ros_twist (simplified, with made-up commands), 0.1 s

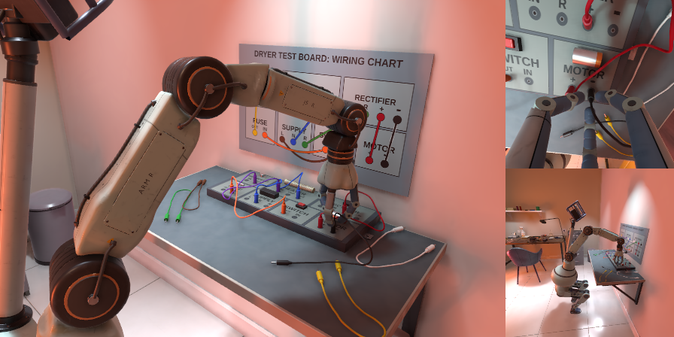R 513 -177 69, -1 0 -100, -33 -95 0, 22, tips 0 -18 147, 17 10 146, -16 9 147. Base. Camera -222 -545 505, 71 61 -36, 66 -76 1

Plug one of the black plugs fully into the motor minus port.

twist: {linear: {x: 0.001, y: 0.003, z: 0.029}, angular: {x: 0.00, y: 0.00, z: 0.00}}
gripper: {position: 0.023}
thumb: {thumb_x: 0.000, thumb_y: 0.000, thumb_z: 0.000}
index: {index_x: 0.000, index_y: 0.000, index_z: 0.000}
middle: {middle_x: 0.000, middle_y: 0.000, middle_z: 0.000}
cmd_vel: {linear: {x: 0.000, y: 0.000}, angular: {z: 0.00}}
